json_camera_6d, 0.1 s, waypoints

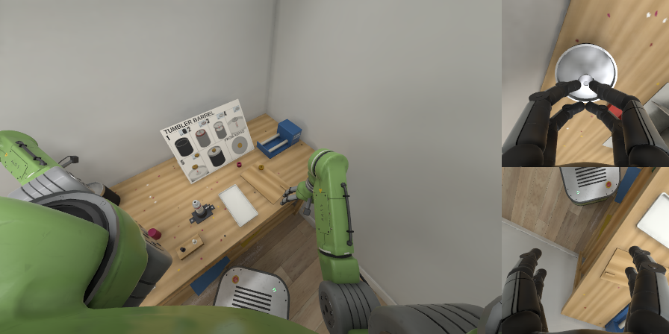R 196 147 631, 0 59 80, -92 -31 23, 126, tips 18 -74 147, 18 74 147, -18 74 147, -18 -74 147. L -702 103 678, -4 64 77, 90 36 -26, 11, tips 18 12 147, 18 -14 146, -18 -8 144, -18 8 144. Base. Camera 762, 0 -60 -80
{"right": {"position": [0.196, 0.147, 0.631], "rotation": [-0.388, 0.741, -0.548, -0.922, -0.312, 0.231], "gripper": 0.126, "thumb": [0.018, -0.074, 0.147], "index": [0.018, 0.074, 0.147], "middle": [-0.018, 0.074, 0.147], "ring": [-0.018, -0.074, 0.147]}, "left": {"position": [-0.702, 0.103, 0.678], "rotation": [0.444, -0.676, 0.587, 0.895, 0.362, -0.260], "gripper": 0.011, "thumb": [0.018, 0.012, 0.147], "index": [0.018, -0.014, 0.146], "middle": [-0.018, -0.008, 0.144], "ring": [-0.018, 0.008, 0.144]}, "base": [0.000, 0.000, 0.000]}

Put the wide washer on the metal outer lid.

{"right": {"position": [0.196, 0.147, 0.631], "rotation": [-0.390, 0.741, -0.547, -0.921, -0.313, 0.232], "gripper": 0.126, "thumb": [0.018, -0.074, 0.147], "index": [0.018, 0.074, 0.147], "middle": [-0.018, 0.074, 0.147], "ring": [-0.018, -0.074, 0.147]}, "left": {"position": [-0.701, 0.102, 0.678], "rotation": [0.449, -0.674, 0.587, 0.893, 0.365, -0.265], "gripper": 0.000, "thumb": [0.018, 0.008, 0.145], "index": [0.018, -0.008, 0.144], "middle": [-0.018, -0.008, 0.144], "ring": [-0.018, 0.008, 0.144]}, "base": [0.000, 0.000, 0.000]}
